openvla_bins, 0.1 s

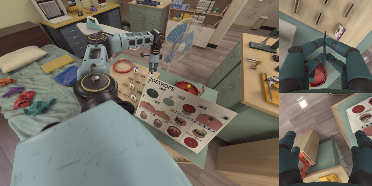R 424 212 177, 0 59 81, -52 -69 50, 112, tips 19 -66 131, 19 66 131, -19 66 131, -19 -66 131. L 95 -173 683, 0 59 81, 10 -80 59, 0, tips 18 6 130, 19 -9 130, -19 -7 131, -19 7 130. Base. Head 59 54. Camera 624, 0 -59 -81

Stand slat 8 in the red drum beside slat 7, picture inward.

128 128 128 128 128 128 255 128 128 128 128 128 128 128 128 128 128 128 128 141 128 123 128 119 115 0 128 128 128 128 128 128 128 128 128 128 128 128 128 128 128 128 128
